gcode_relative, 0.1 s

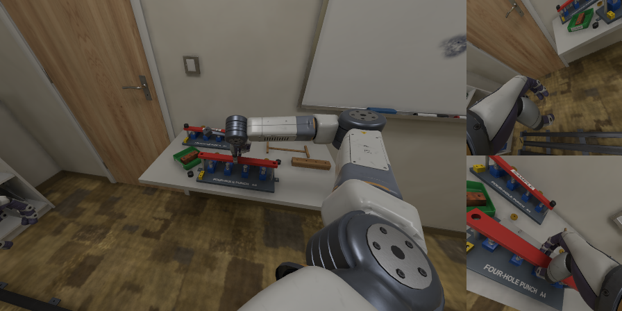R 511 -422 97, 0 0 -100, 62 -79 0, 27, tips 16 26 124, 24 68 125, 6 68 125, -10 43 56, -22 41 51. L 591 202 156, 0 0 -100, -84 54 0, 41, tips 15 -19 124, 24 -75 125, 7 -75 126, -10 -40 66, -21 -39 60. Base. Head -41 37. Camera 115 -57 527, 60 -52 -61, -66 -75 0

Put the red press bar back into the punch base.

T1 G91 G1 X-0.1 Y-0.1 Z-1.6 A0.0 B0.0 C0.0 S12.3
T2 G91 G1 X0.0 Y0.0 Z0.0 A0.0 B0.0 C0.0 S41.1
